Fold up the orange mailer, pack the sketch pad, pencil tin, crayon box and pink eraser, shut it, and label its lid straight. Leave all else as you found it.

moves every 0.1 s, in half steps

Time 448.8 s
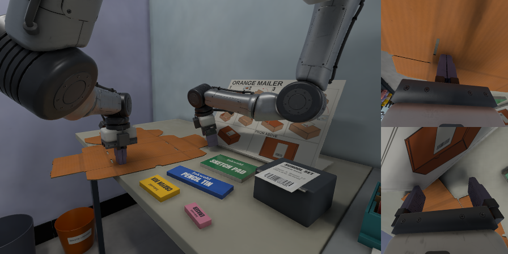C513 R520556436523596518514515402094e571512374 L446563393499600501579500561000e452496314

L526506471
L524504471
L509488477
L488474486
L446474507502500501500
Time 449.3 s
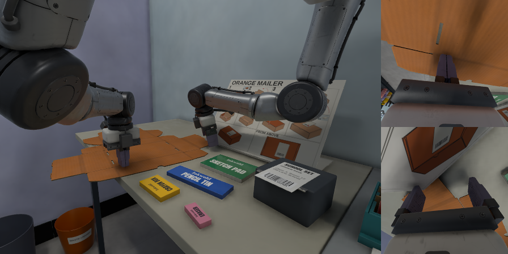C513 R520556436524596518514515402094e571512374 L449561387500600500579500561000e452497307

L410488520505500503500
L394498529505500505500
L392502529505500505500
L394502529507500504500
L393500527507500504500
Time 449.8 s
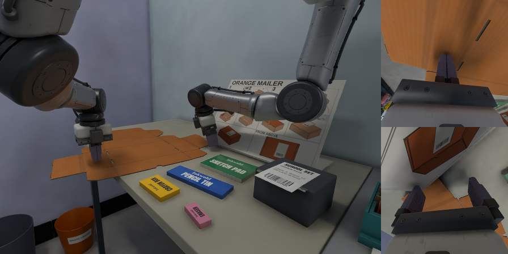C513 R520556436523596518514515402094e571512374 L423560393497600504579500561000e445491316

L391500527505500505500
L400500527505500505500
L436500518
hold
L500502498500500502500
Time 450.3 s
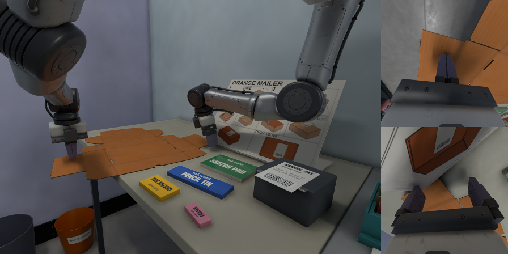C513 R520556436523596518514515402094e571512374 L404560398495600508579499561000e443484328

hold
hold
hold
hold
hold
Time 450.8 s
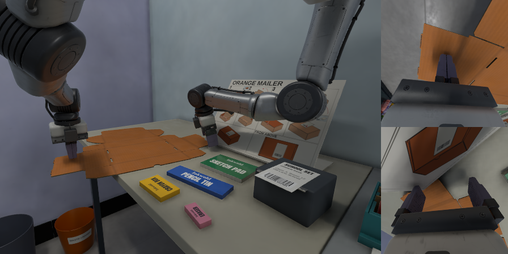C513 R520556436523596518514515402094e571512374 L404560398494599508579500561000e443484327

hold
hold
hold
hold
hold
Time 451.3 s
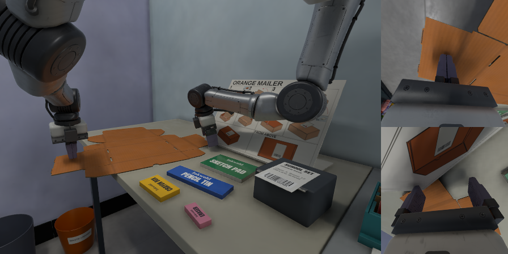C513 R520556436523596518514515402094e571512374 L404560398494599508579500561000e443484327

hold
hold
hold
hold
hold
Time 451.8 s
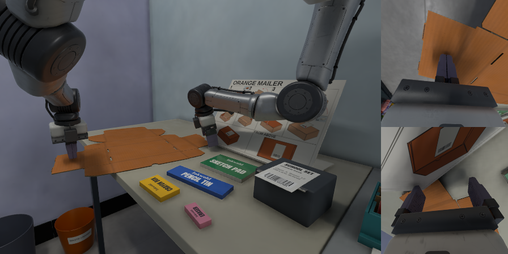C513 R520556436523596518514515402094e571512374 L404560398494599508579500561000e443484327

hold
hold
hold
hold
hold
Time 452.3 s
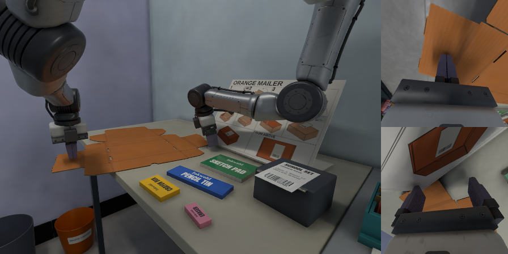C513 R520556436523596518514515402094e571512374 L404560398494599508579500561000e443484327

hold
hold
hold
hold
hold
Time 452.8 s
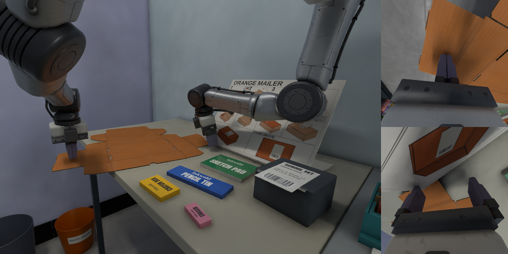C513 R520556436523596518514515402094e571512374 L404560398494599508579500561000e443484327

hold
hold
hold
hold
hold
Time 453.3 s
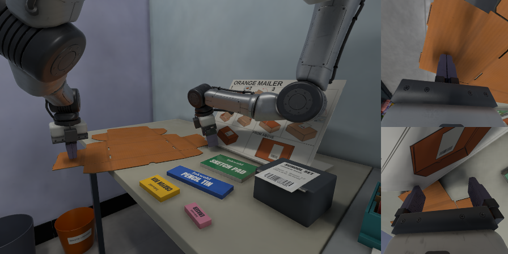C513 R520556436523596518514515402094e571512374 L404560398494599508579500561000e443484327

hold
hold
hold
hold
hold
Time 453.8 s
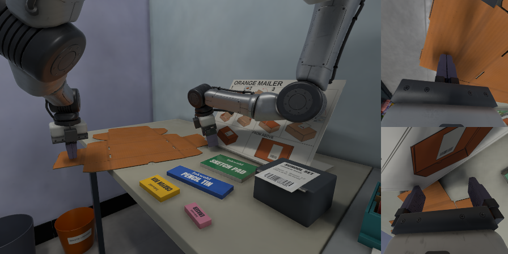C513 R520556436523596518514515402094e571512374 L404560398494599508579500561000e443484327

hold
hold
hold
hold
hold
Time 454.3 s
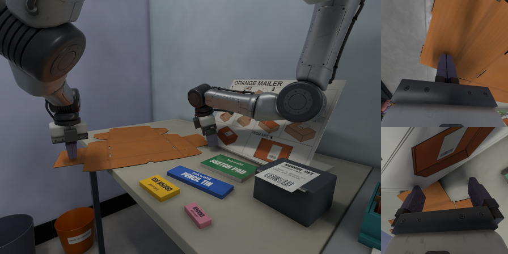C513 R520556436523596518514515402094e571512374 L404560398494599508579500561000e443484327

hold
hold
hold
R500498500 L502498500
R500488500e503488505 L502488500e496484499
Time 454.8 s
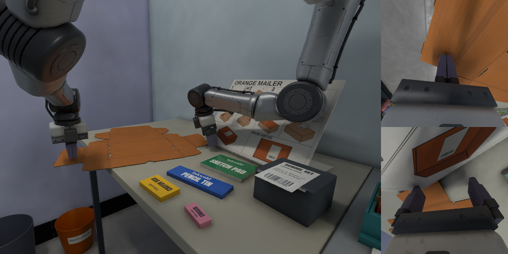C513 R520556436524596518514515402094e571512374 L404560398494599508579500561000e443484327

R500472500e503470505 L500470500e496466501
R499454502e501456504 L496452501e498454500
R498448500e498454500 L498448500e497454497
R500448498e500456498 L500448500e497454495
R501456498e500456500 L502456500e500456498
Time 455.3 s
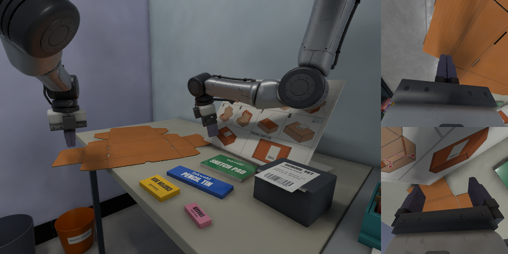C513 R520545436523596518514515402094e572502375 L404549398494599508579500561000e442474326

R500470500e500458502 L500470500e504458507
L500488500
hold
hold
hold
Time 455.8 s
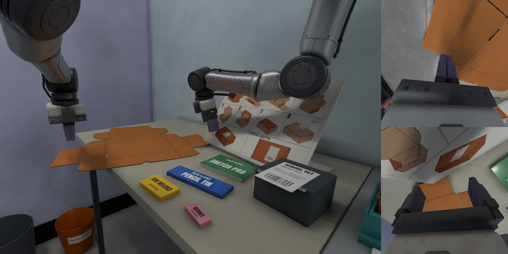C513 R520541436523596518514515402094e572497375 L404545398494599508579500561000e442469327

R500498500
hold
hold
hold
hold
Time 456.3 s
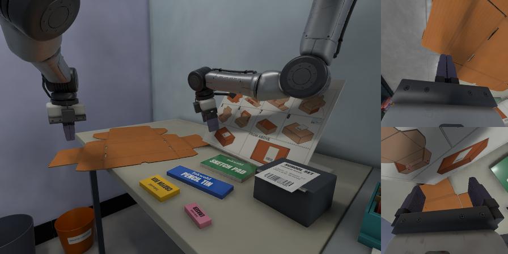C513 R520541436523596518514515402094e572497375 L404545398494599508579500561000e442469327

R522512466491488504460
R546524429484478508460
R565524405480472509460
R565514405480472509500e588496439 L503502497
R562504408478472510460e589492445
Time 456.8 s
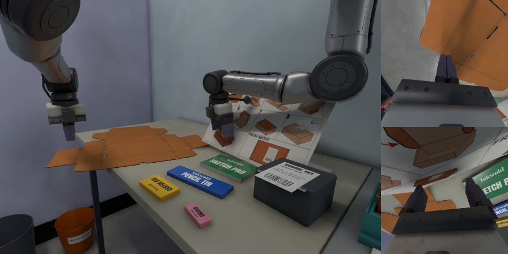C513 R531545419515598509531504405079e587498363 L404545398494599508579500561000e442468327

R562502408478472510460e585486446
R563500406477472508460e583480446
R565500405479474507460e584474448
R565500407485480506460e580468443
R566500411491488504460e577462437 L500500502502498500500
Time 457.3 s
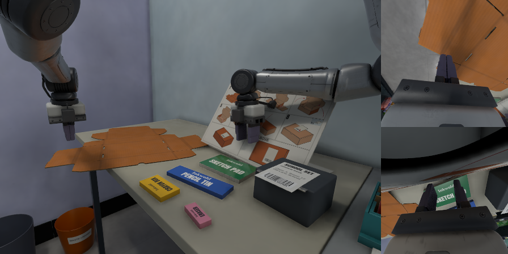C513 R547545395507600494552491415034e608492349 L404545398494599508579500561000e442468327

R574500417496496501466e579454437 L499506504508488500500
R580500433e578450448 L496510507515476500500
R571500470 L497514511516468500500
R555500505 L497514513518466499500
R538500528 L496514516519468501500
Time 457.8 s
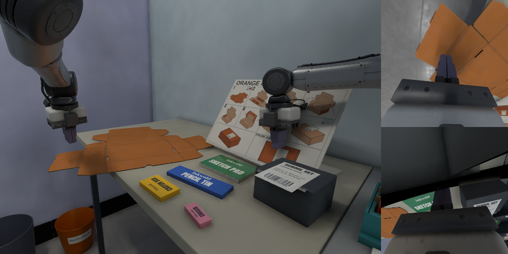C513 R565545383507599492554490416000e625482338 L403547400491598518565492575000e444471326

R532500529 L495512514519468501500
R530500528 L499514511519468501500
R530500528 L497514511521468501500
R530500528 L495514512520468499500
R530500528500500500500 L492512510518468499500
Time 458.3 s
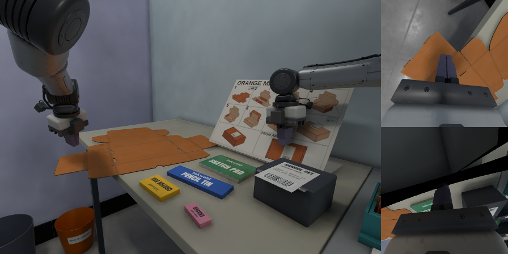C513 R572545390507599492554490416000e630481342 L402551403484594531542478588000e448474324

R528502528e522496521 L495512512519468501500
R528502528 L497514511519468501500
R528500530 L497514511518468499500
R525500527 L494512510518468499500
R515500519 L494512510519468501500
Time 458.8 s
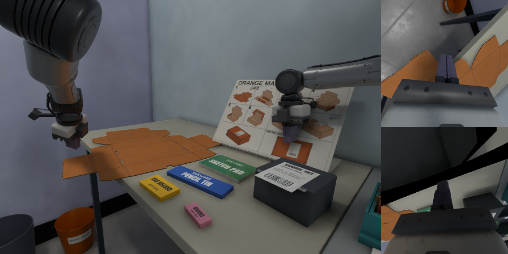C513 R579545397507599492554490416000e635480347 L401554406473588540515463592000e452477326

L495512512519468501500
L494514510519468501500
L494512510518470499500
L497508505513480501500
L499502502504492501500
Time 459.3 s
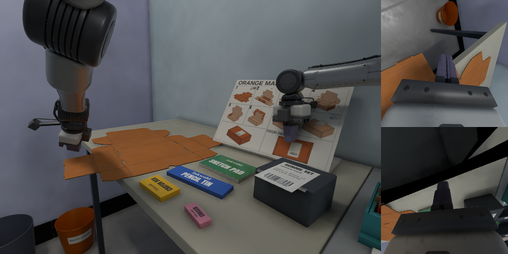C513 R580545398507599492554490416000e635480347 L400557408462581545493449586000e457479329

hold
hold
hold
hold
hold
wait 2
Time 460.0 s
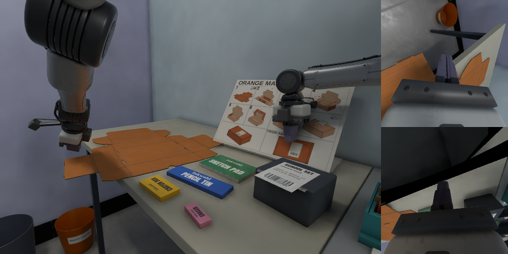C513 R580545398507599492554490416000e635480347 L399557408462581544492449586000e457479329

hold
hold
hold
hold
hold
hold
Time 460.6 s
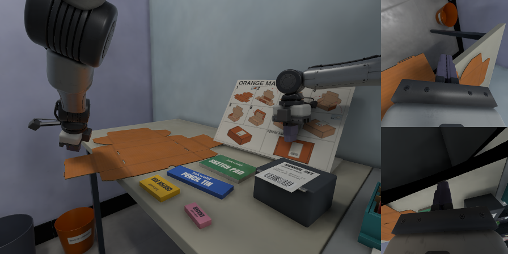C513 R580545398507599492554490416000e635480347 L399557408462581544492449586000e457479329

hold
R459502502500504498540 L506492492
R419504508501508498540 L515486484498502500500
R397506526501510498540 L520490466492512500500
R406510546501508496540e415552548 L528498456485524498500
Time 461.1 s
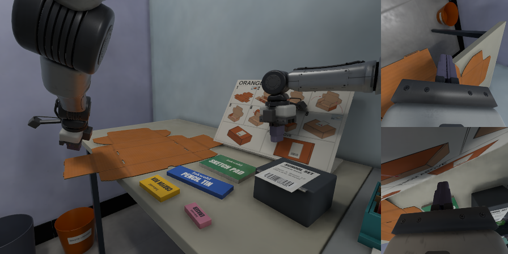C513 R567546400508599493550490414002e624487349 L402555405463582544495451587000e458482322

R415512563501508496540e415548563 L539506451480532495500
R418512566503510495540e414540561 L541506450480534495500e480504437
R415510563503510495540e409532558 L538506447481534497500e479498441
R414510561501510496540e410524560 L536506446481534497500
R415512563501508498532e412518561 L538508447479534497500
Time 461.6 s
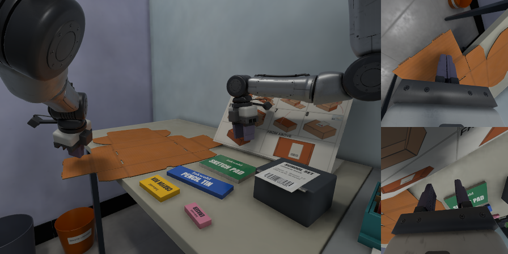C513 R546549416512599493542488410047e601497365 L412556392477590537520467592000e453483306

R418512566503508497500e412512561 L539506449478534495500
R417512564503508497500e410506562 L536506448480534495500
R417510564501510496500e411500564 L534504446481534497500
R423510571501510496500e414494569 L536506448481534497500
R431508579503510497500e420486574 L536506448479532497500
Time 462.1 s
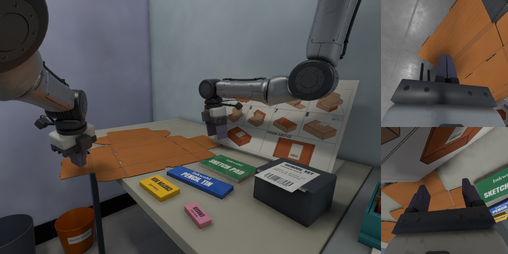C513 R524552433515599493534488407070e578498382 L421558378489596525547482587000e450482295

R437508584503510497500e424478577 L536504448478532495500
R442506583503512497500 L536504446478532495500
R462508571505530497500 L534504446481534497500
R485510557509550496500 L536504448481534497500
R509512537511560495500 L538506445481532497500
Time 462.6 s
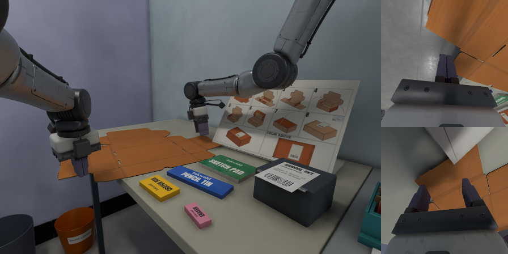C513 R513554452517598494512491401070e561492398 L430559364497600509570495572000e447479287

R518512524512560497500 L534504448481530497500
R518512514510552498500 L520502466487520497500
R510510508508542498500
R503504503504524499500
R502502501
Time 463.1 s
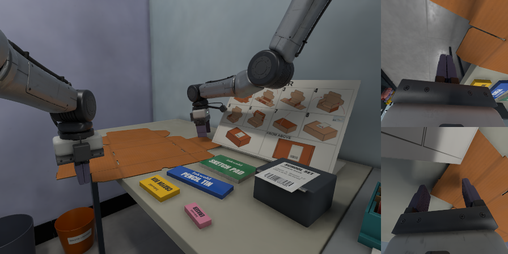C513 R516557456517598494471499404070e558491397 L435559357500600500579500561000e446478284

hold
hold
L500500500
hold
hold
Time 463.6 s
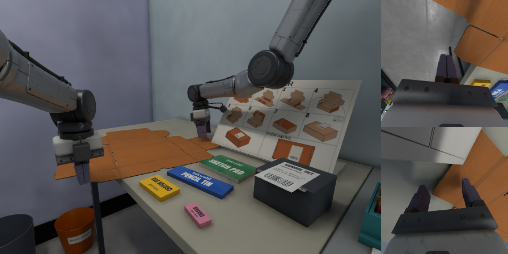C513 R516557456517598494471499404070e558491397 L435559357500600500579500561000e446478284

hold
hold
hold
hold
hold
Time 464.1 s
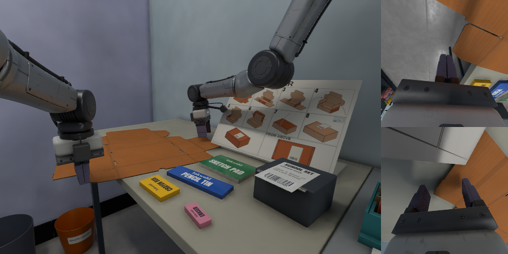C513 R516557456517598494471499404070e558491397 L435559357500600500579500561000e446478284

hold
hold
R507502480502516491500 L475510500
R515506461502530485500 L452522500
R515514459505534488500 L453532503
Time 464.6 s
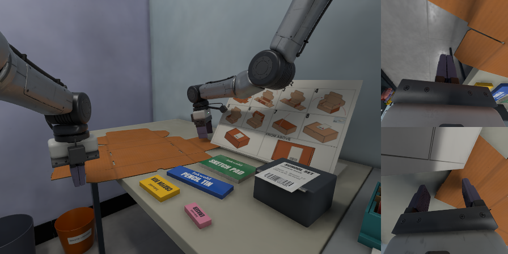C513 R518557452521597492462501408070e558492394 L430561357500600500579500561000e445478286

R511518477505526495500e504504483 L471540509
R512516491501510498500e509504496 L487536516
R510510498498492500500 L491524515
R504506493494476501500 L492510508
R504504491492466502500
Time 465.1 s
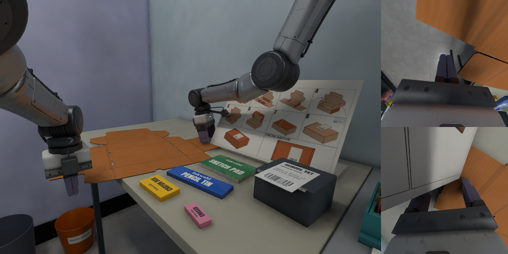C513 R520560449523597492458502409070e560493392 L426569360500600500579500561000e447480293

R506504492492462502500
R504504493492466502500
R502504493492472502500
R501504498494478501500
R500504500497480503500
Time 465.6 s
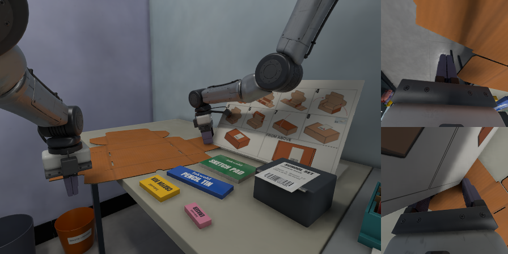C513 R521561447523597492484495401071e562493393 L426569360500600500579500561000e447480293

R500504500497480503500
R500504500498486500500
hold
R500504500
hold
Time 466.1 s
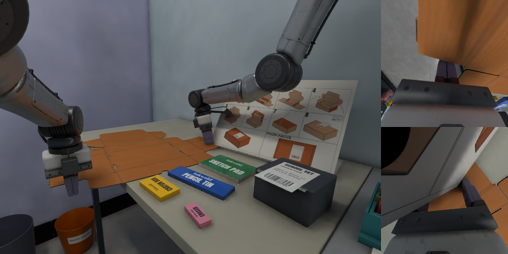C513 R520561447523597491492493401071e563493393 L426569360500600500579500561000e447480293

hold
hold
hold
hold
hold
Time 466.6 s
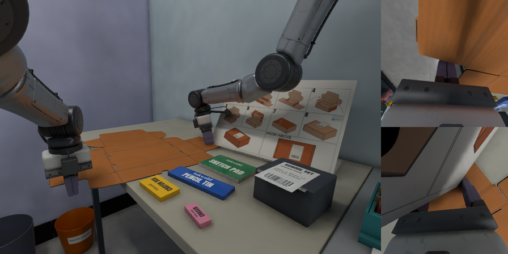C513 R521561447524597492492493401071e563493393 L426569360500600500579500561000e447480293

hold
hold
hold
hold
hold
R500504500501494504495
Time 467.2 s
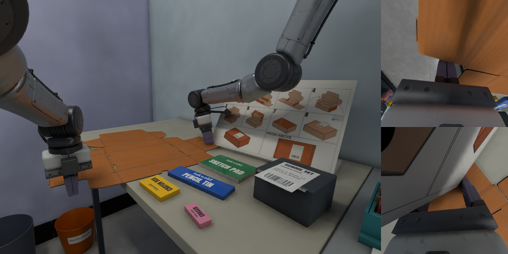C513 R520561447524597491492493401071e563493394 L426569360500600500579500561000e447480293

R500504500501492504500 L499500502
R500506500499492504500 L497502503
R500506498499492504500 L497500503
R501508498499490504500 L497500503
R501510496499486504500
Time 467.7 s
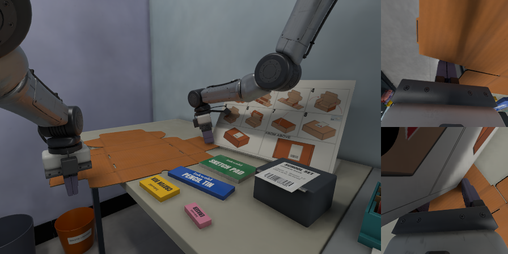C513 R520561448525596491494493400069e562493394 L425569361500600500579500561000e447480294

R501512496500486506500 L499500502
R501514496500486506500 L499500502
R502516493498484507507 L497500503
L497498503
L499498502
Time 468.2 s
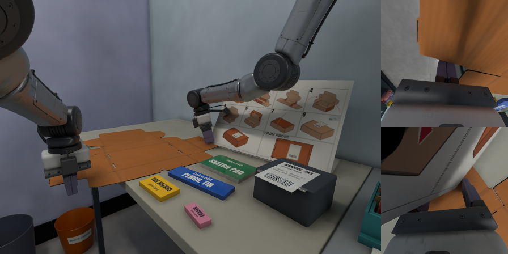C513 R520560448526596491497492400070e562493395 L424569361500600500579500561000e447480295

hold
hold
R502516491499488511500
R504518491498488509500
hold
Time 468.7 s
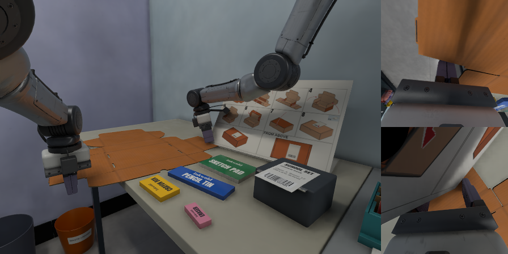C513 R520560448526596492499492400070e562493395 L424569362500600500579500561000e447480295

hold
hold
hold
hold
hold
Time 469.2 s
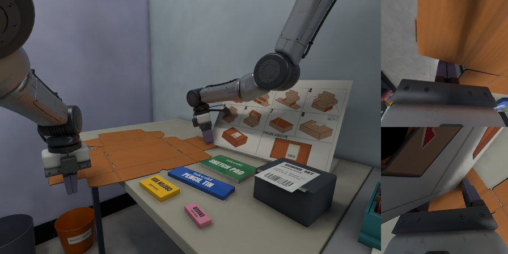C513 R520560449526596492499492400070e562493395 L424569362500600500579500561000e447480295

hold
hold
hold
hold
hold
hold
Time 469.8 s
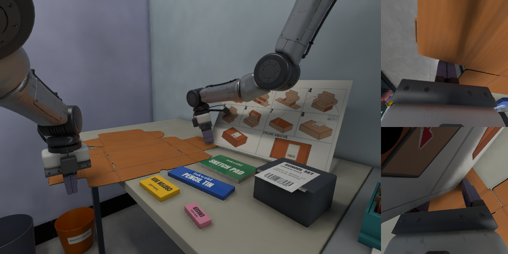C513 R520560449526596493499492400070e562493395 L424569362500600500579500561000e447480295

hold
R505520488496490509490
R506522490
R507524488
R507526488498488509500
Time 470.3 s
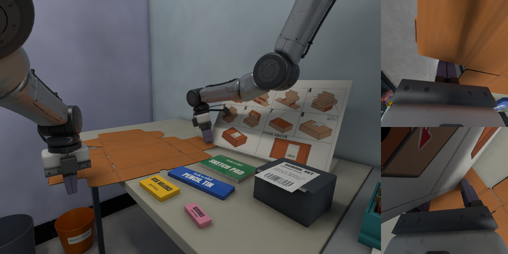C513 R520560448527596491497492400065e562493395 L424569362500600500579500561000e447480295

R509530487498484509497
hold
R509532487
R509532487497484511500
R511532485
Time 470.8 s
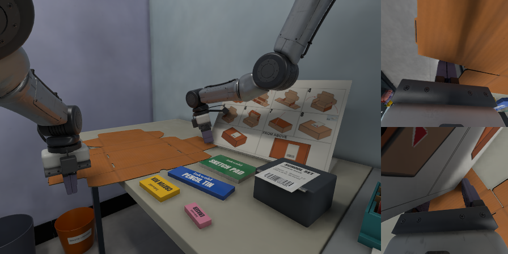C513 R520560448527596492499492400069e562493395 L424569362500600500579500561000e447480295

R511532485
R511534485497484511500
R511532485497484513504
hold
hold
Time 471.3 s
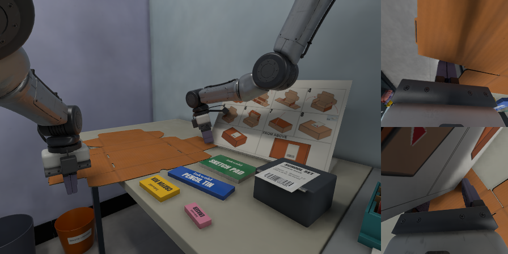C513 R520561449527596492498493400069e562493395 L424569362500600500579500561000e447480295

R511532485
hold
hold
hold
R509532485495484514500
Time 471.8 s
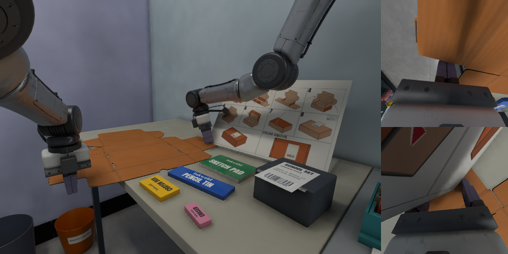C513 R520561448528596492498492400068e562493395 L424569362500600500579500561000e447480295

R511532485
hold
hold
hold
hold
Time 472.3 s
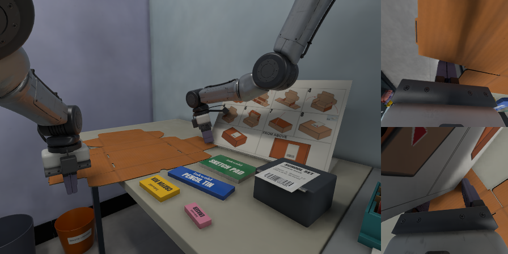C513 R520561448528596492499492400069e562493395 L424569362500600500579500561000e447480295

hold
hold
hold
hold
hold
hold
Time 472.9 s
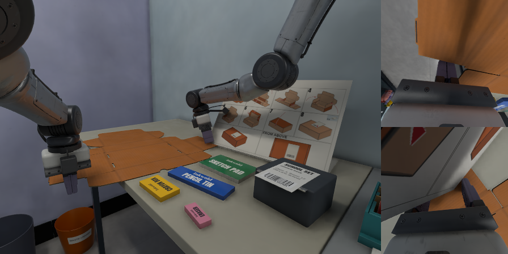C513 R520561448528596492499492400069e562493395 L424569362500600500579500561000e447480295

hold
hold
hold
hold
hold
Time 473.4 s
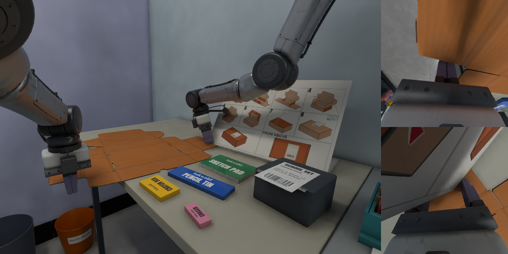C513 R520561448528596492498492400069e562493395 L424569362500600500579500561000e447480295

hold
hold
hold
hold
hold
